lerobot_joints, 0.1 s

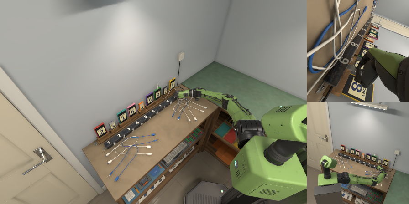R joints -11 68 47 37 -12, 445 -732 69, 69 -67 -27, 70 72 -1, 0, tips 16 39 107, 19 51 108, 6 45 62, -10 44 56. Torso joints 689. Base. Camera 429 347 1041, 14 -68 -72, -98 -18 -3
{"j1.pos": -10.6, "j2.pos": 67.5, "j3.pos": 46.9, "j4.pos": 36.6, "j5.pos": -11.8, "grip.pos": 0, "thumb_x.pos": 16.4, "thumb_y.pos": 39.0, "thumb_z.pos": 106.6, "index_x.pos": 19.1, "index_y.pos": 51.2, "index_z.pos": 108.2, "middle_x.pos": 6.3, "middle_y.pos": 45.1, "middle_z.pos": 62.1, "ring_x.pos": -10.0, "ring_y.pos": 43.5, "ring_z.pos": 56.0, "t1.pos": 688.8, "forward.pos": 0.0, "left.pos": 0.0, "turn_left.pos": 0.0}

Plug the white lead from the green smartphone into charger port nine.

{"j1.pos": -11.2, "j2.pos": 68.1, "j3.pos": 47.3, "j4.pos": 36.5, "j5.pos": -11.1, "grip.pos": 0, "thumb_x.pos": 21.1, "thumb_y.pos": 60.0, "thumb_z.pos": 92.1, "index_x.pos": 24.2, "index_y.pos": 31.6, "index_z.pos": 92.7, "middle_x.pos": 6.2, "middle_y.pos": 45.1, "middle_z.pos": 62.1, "ring_x.pos": -10.0, "ring_y.pos": 43.5, "ring_z.pos": 56.1, "t1.pos": 687.7, "forward.pos": 0.1, "left.pos": 0.0, "turn_left.pos": 0.0}
